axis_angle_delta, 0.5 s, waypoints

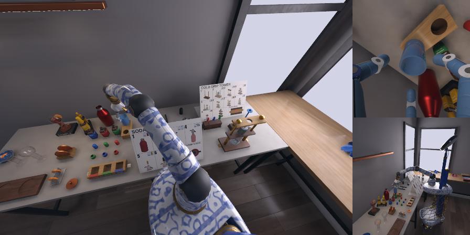R 718 129 161, 21 1 -98, 8 100 3, 83, tips 0 -50 146, 43 25 146, -43 25 146. Base. Camera 7 109 789, 56 -35 -75, -53 -85 0

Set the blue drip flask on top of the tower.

position: 0.7 0.4 -4.0; gripper: 6.6; thumb: 0.0 1.0 0.0; index: -0.8 -0.4 0.0; middle: 0.8 -0.4 0.0
base: 0.0 0.0 0.0
